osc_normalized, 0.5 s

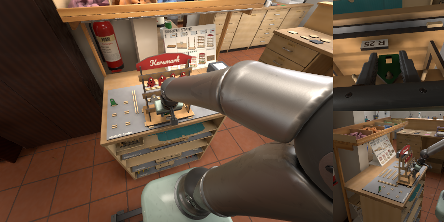R 374 23 78, 33 0 -95, 0 100 0, 33. Base. Camera 7 129 550, 62 -18 -76, -28 -96 0

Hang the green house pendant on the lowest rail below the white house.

[0.006, -0.001, 0.001, 0.003, 0.008, 0.011, 0.16, 0.000, 0.000, 0.000]
